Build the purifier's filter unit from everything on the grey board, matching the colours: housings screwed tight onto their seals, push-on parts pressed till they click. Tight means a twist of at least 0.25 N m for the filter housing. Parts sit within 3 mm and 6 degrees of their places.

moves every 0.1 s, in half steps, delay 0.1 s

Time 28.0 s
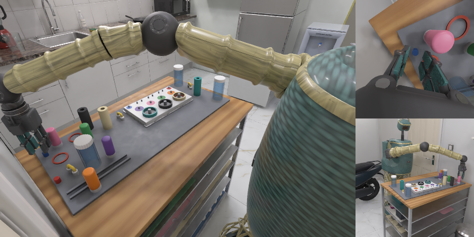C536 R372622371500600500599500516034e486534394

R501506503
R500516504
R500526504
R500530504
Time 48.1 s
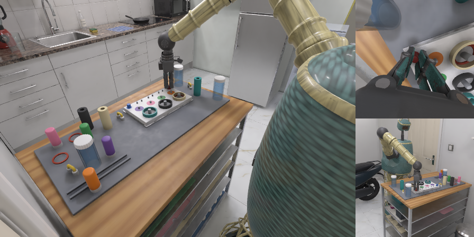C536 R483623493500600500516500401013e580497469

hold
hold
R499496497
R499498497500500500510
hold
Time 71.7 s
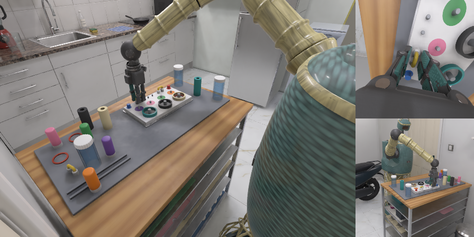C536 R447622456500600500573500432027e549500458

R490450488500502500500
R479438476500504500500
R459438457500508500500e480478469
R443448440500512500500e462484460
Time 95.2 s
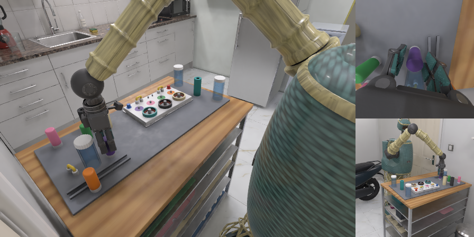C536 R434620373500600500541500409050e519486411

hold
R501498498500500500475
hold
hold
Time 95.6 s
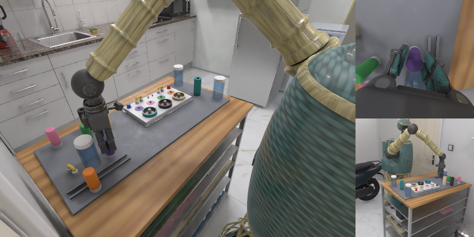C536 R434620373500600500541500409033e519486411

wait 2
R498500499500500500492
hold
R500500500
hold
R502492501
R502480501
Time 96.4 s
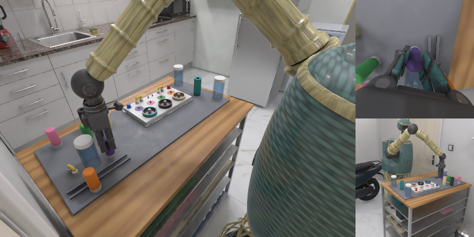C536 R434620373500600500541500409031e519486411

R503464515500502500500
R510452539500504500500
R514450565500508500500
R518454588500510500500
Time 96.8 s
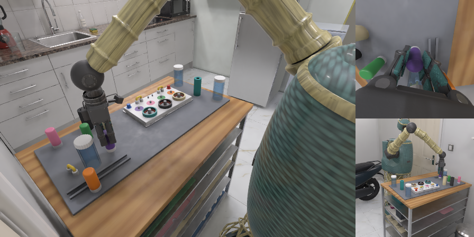C536 R434614375500600500540500408031e524482414

R521464596500510500500e553490559
R523470599500510500500
R524476602501512498500
R523480601501512498500
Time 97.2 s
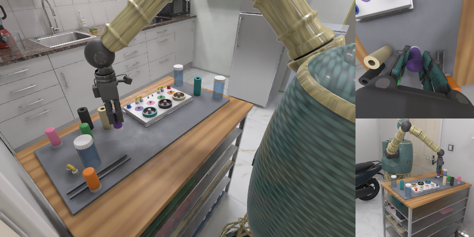C536 R439604397499600500532500405031e536479425

R523486601501510498500
R522490603500512500500e543506549
R521494605500512500500e540510549
R523502604502512501500e534512544
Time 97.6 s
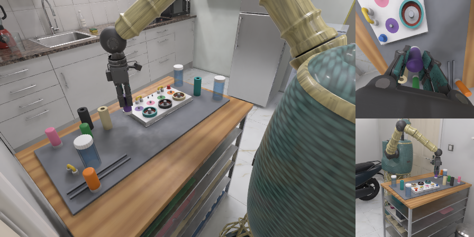C536 R444601419500600499524499403031e546479436

R520514589503510499500
R516526569501508498500
R510532543
R503530520502502501500
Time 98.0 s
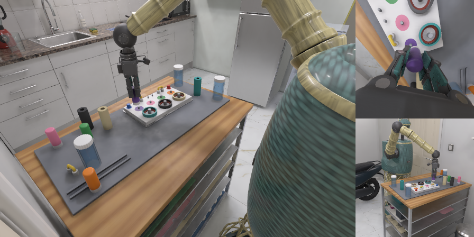C536 R449604439500600499516499401031e551483444

R499520502
R500508496
hold
hold
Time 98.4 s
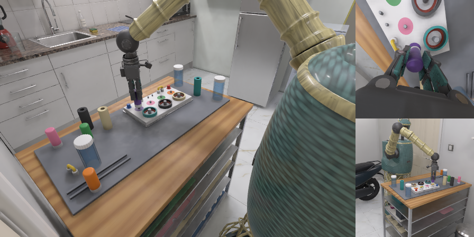C536 R449609441500600500516500401031e550484445

hold
R500500500
R499502502
R501504503
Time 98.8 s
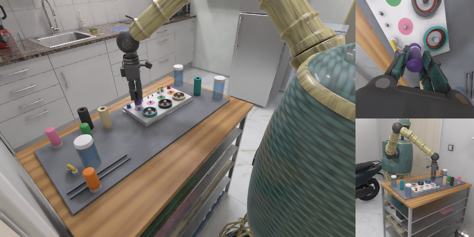C536 R449609441500600500516500401031e550484445

R499508502
R500510500
R501510498
R501510498
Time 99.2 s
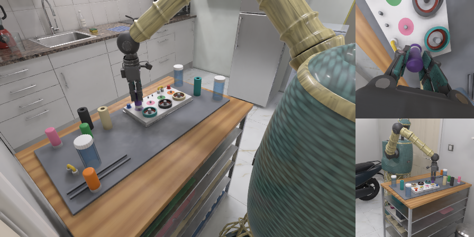C536 R449611442500600500516500401031e549485445

R500512500
R500514500
R500518500
R500520500
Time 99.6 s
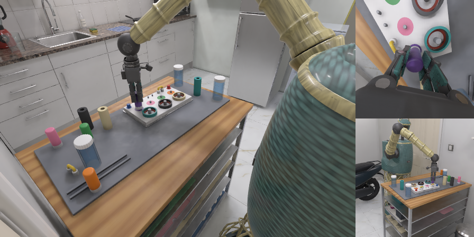C536 R449612442500600500516500401031e549486445

R500522500
R499526502
R500524500e494516508
R500500500e500500500
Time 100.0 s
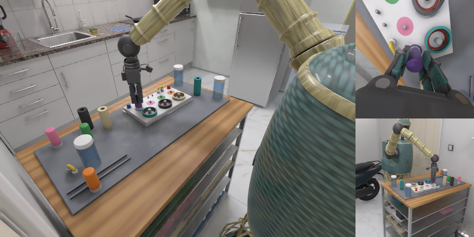C536 R449613442500600500515500401031e548486445

hold
hold
hold
hold
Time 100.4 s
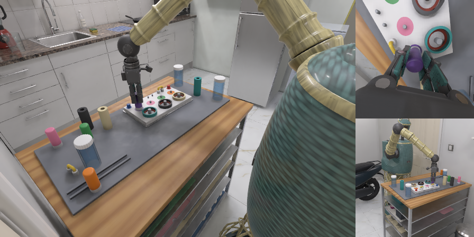C536 R449613442500600500516500401031e548486445

hold
R500498500
R500494500
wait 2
R500496500
R500500500500500500511
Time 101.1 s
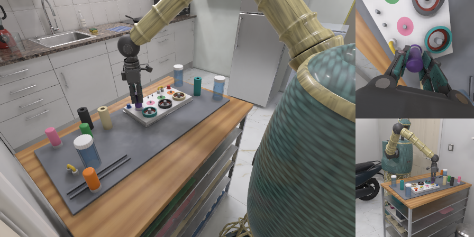C536 R449613442500600500516500401031e548486446

hold
hold
hold
R501498498
R501484498
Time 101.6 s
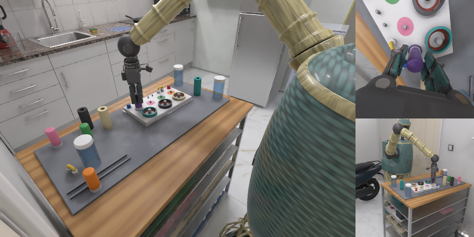C536 R449613442500600500516500401042e548486446

R499466497
R499448493
R498440481
R492440453
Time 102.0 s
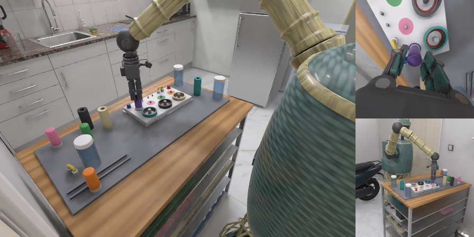C536 R449607441500600500516500401042e551483444

R486446426e497470462
R485458407e489472456
R486470401500500500508e482474452
R485478398e477478448
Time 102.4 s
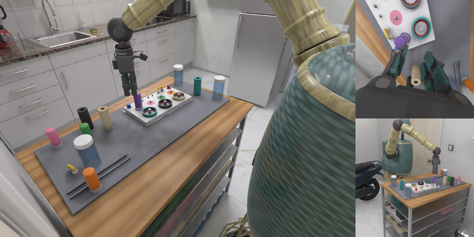C536 R447595427500600500516500401042e551476436

R483482397e474480446
R483488397e471484447
R483490397e471486447
R483494397e469490446
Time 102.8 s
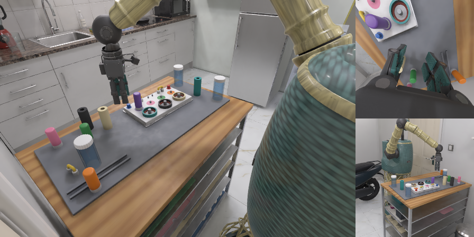C536 R443591405500600500516500401050e545472424

R483496397e467492445
R484498395e466494443
R484502395e466496443
R485506398e465500442
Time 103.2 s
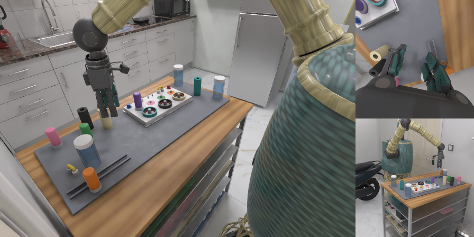C536 R439590382500600500516500401050e538469411

R483508397e464504439
R483514397e464508439
R485520398e462510438
R486526401e460514437
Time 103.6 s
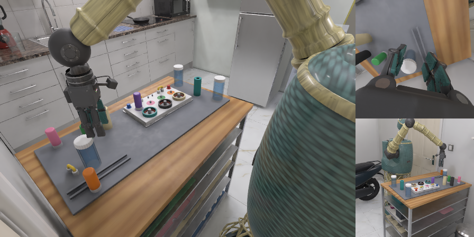C536 R436592360500600500515500401050e530470398

R485534410e459518439
R487544428e460524451
R491550451e465524467
R496542478
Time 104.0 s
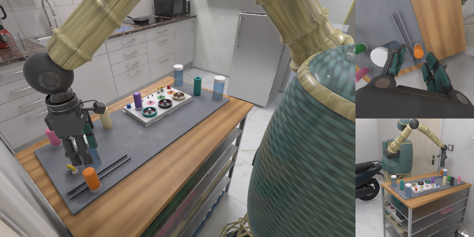C536 R432599340500600500515500401050e521473385

R500530496500500500500
R502516501
hold
hold
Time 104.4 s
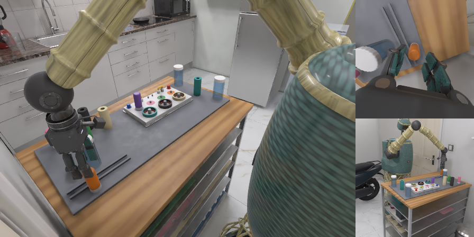C536 R432607337500600500516500401050e517477382

hold
hold
R500508500
R499516502
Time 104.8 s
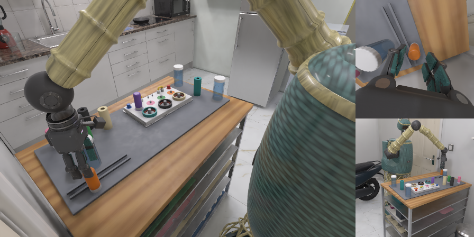C536 R432606337500600500516500401050e518477382

R499528502
R499538502
R500542500
R500538500
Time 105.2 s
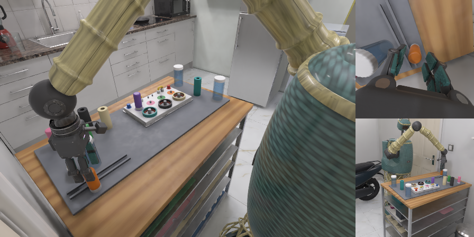C536 R432612338500600500516500401050e515479381

R500528500499500502500
R500518500
R501508498
hold
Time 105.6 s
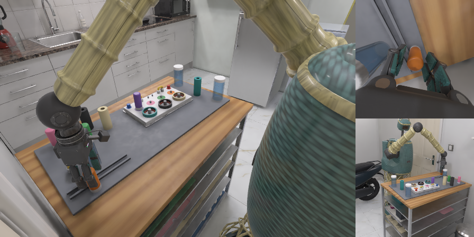C536 R432619338500600500516500401050e512482380

hold
R502500501500500500474
hold
hold
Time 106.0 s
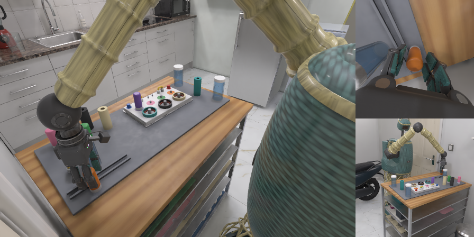C536 R432619338500600500516500401050e512482380

hold
hold
hold
R500484500500500500492
R500466500
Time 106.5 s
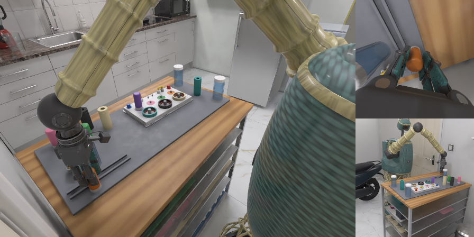C536 R432619338500600500516500401031e512482380

R500442500e524478514
R502424501
R505426512
R511434528
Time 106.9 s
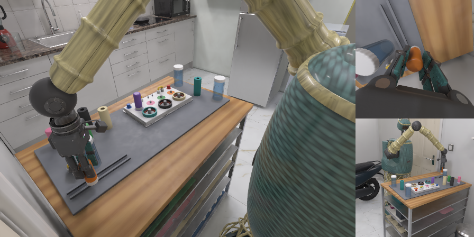C536 R432608338499600500516500401031e517477382

R523448557
R532458583
R536470597e550478573
R538476602e550484575
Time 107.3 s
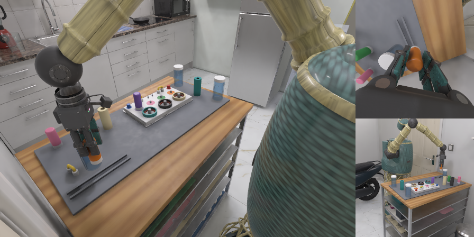C536 R436596349499600500516500401031e527470391

R537482604e551486571
R538486602
R540490603
R540492601
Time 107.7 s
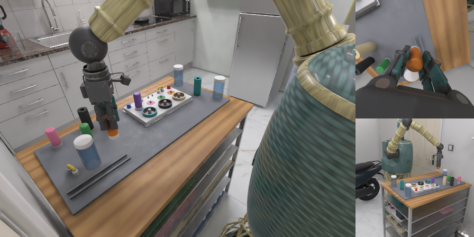C536 R445592372499600499516500401031e539467407

R540492603e551498562
R540494603e552502565
R538496602
R538498602
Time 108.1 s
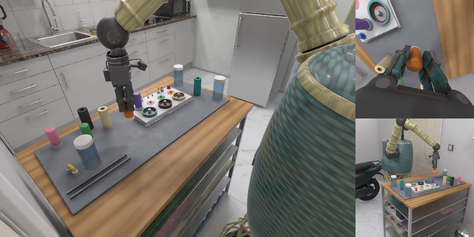C536 R454590394499600499516499401031e551466421

R539500605
R539502605e551512558
R538504602e550516557
R538506602e550516552
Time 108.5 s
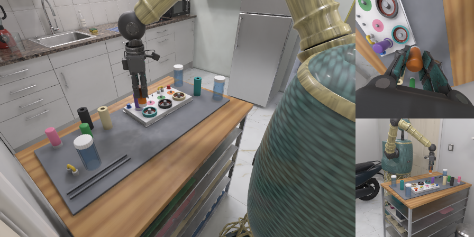C536 R462590417499600499516499401031e563468434

R538506602e550518548
R538506602e549520545
R539510605e546522546
R539512605e543524544
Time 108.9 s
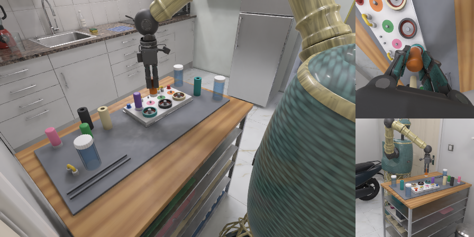C536 R471592439499600499516499401031e574472445

R539516600e540526541
R537520600e538528540
R537526600e534530540
R535532594e527532539
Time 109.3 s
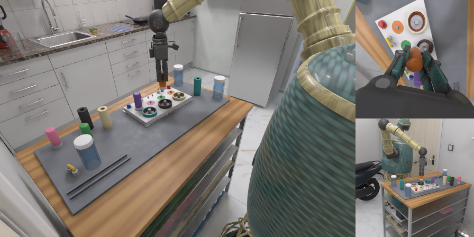C536 R479595462499600499516499401031e584478455

R529542580e517532533
R522546558e506530528
R510540530
R503530508
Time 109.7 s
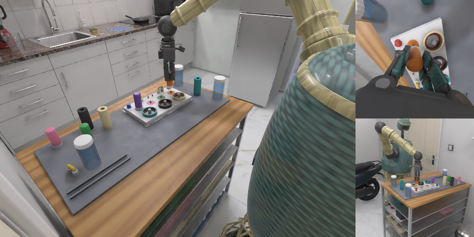C536 R486604480500600499516499401031e589485463

R499516497
hold
hold
hold
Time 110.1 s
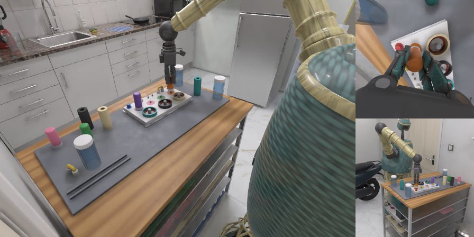C536 R487609481500600500516500401031e587487464

hold
R499500497
R500504496
R501508498
R500510500
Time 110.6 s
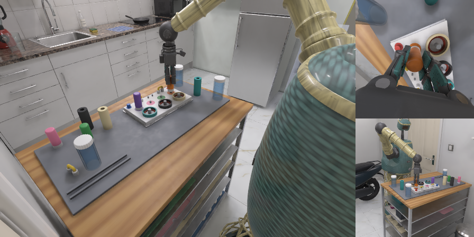C536 R487610480500600500516500401031e587487464

R498510499
R499510497
R499512497
R500516500
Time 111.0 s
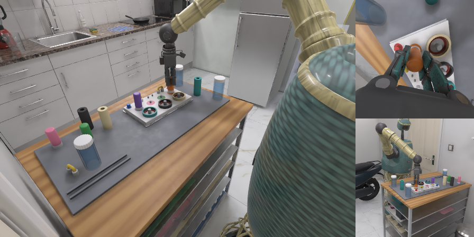C536 R487611481500600500515500401031e586487464

R500518500
R500522500
R500524500
R500524500
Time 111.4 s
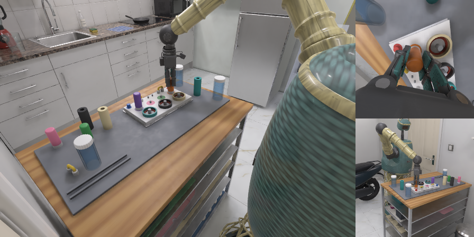C536 R487613481500600500516500401031e585487464

R498500499500500500500
hold
hold
hold
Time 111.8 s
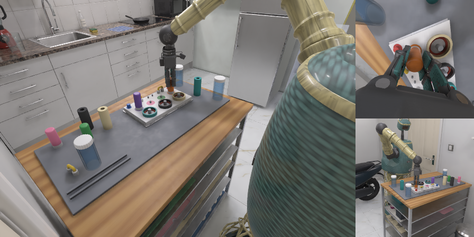C536 R487613481500600500515500401031e585487464

hold
hold
R499498497
R499494497
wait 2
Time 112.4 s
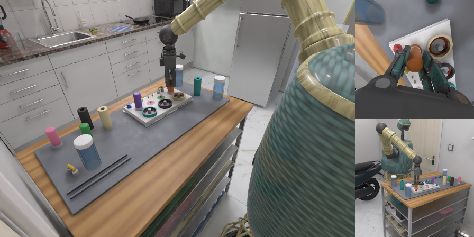C536 R487613481500600501515501401031e585487463

R500496500
R500498500498500499511
hold
hold
R501500498
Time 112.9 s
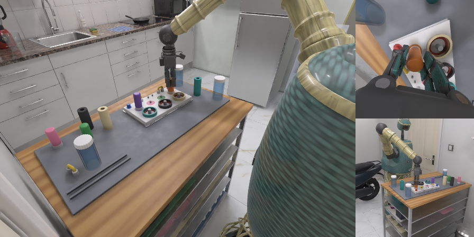C536 R486613481500600500516500401042e585488464

R501498498
R499486497
R501470498
R507448499
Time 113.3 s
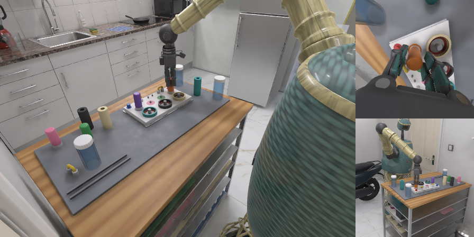C536 R487611481500600500516500401042e586487464

R520434501e545478491
R546434506e568480494
R571446511500498500516
R588466513
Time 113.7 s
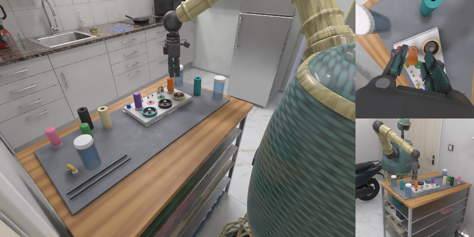C536 R494597482500600500516500401042e596482462

R595482512
R597502513e593506502
R592516513e585514505
R573528510e560516506
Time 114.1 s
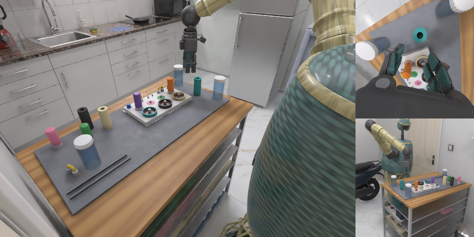C536 R514595484499600500516500401058e617481461

R551536506
R526534502
R507526499
R500514500
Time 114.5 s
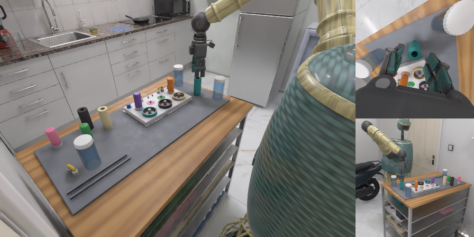C536 R523602486500600500516500401058e626484462

hold
hold
hold
R498506499
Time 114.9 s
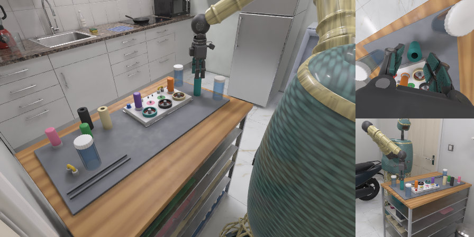C536 R523603486500600500516500401058e625485463

R498516499500502500500
R498528499
R499538497
R499540497e486514515
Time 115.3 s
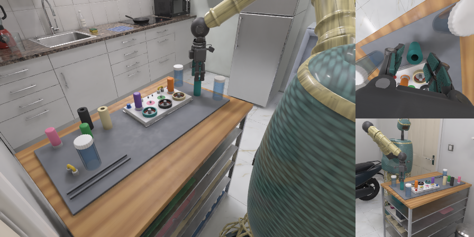C536 R523607486500600500515500401058e623485463

R501536498e488516514
R500526500e491510509
R500518500e493506505
Re496502503
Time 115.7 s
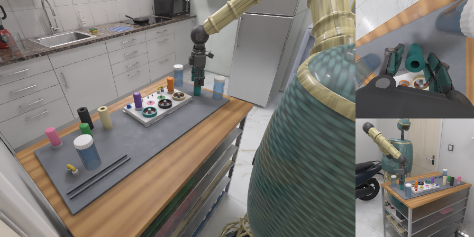C536 R523614486500600500515500401058e620488466

hold
hold
R499500497500500500473
R499500497
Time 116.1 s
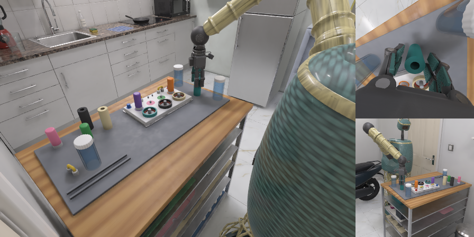C536 R523615486500600500515500401058e620488466

hold
hold
hold
R500498500500500500493
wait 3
